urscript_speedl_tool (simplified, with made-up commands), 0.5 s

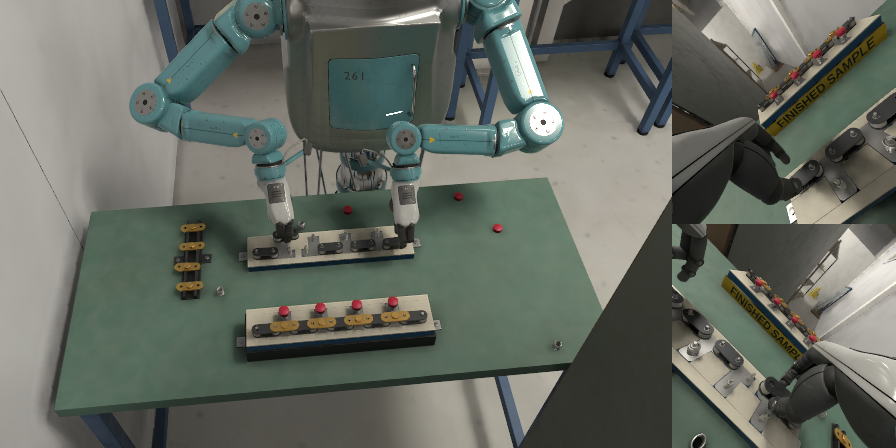R -117 1094 863, 0 100 1, 16 1 -99, 4, tips 15 33 124, 16 60 125, 7 45 63. L 133 1110 866, 0 100 -2, -14 2 99, 13, tips 15 -26 124, 16 -67 125, 6 -43 73. Base. Camera 1170, 0 78 63, 100 1 0

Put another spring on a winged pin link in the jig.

right: speedl(in_tool([0.037, 0.026, 0.022, -0.01, 0.00, 0.06]), a=5)
right: rq_move(255)
right: set_thumb([0.000, 0.000, 0.000])
right: set_index([0.000, 0.000, 0.000])
right: set_middle([0.000, 0.000, 0.000])
left: speedl(in_tool([-0.150, -0.158, -0.006, 0.00, 0.00, -0.12]), a=5)
left: rq_move(221)
left: set_thumb([0.000, 0.000, 0.000])
left: set_index([0.000, 0.000, 0.000])
left: set_middle([0.000, 0.000, 0.000])
set_base([0.000, 0.000, 0.000])
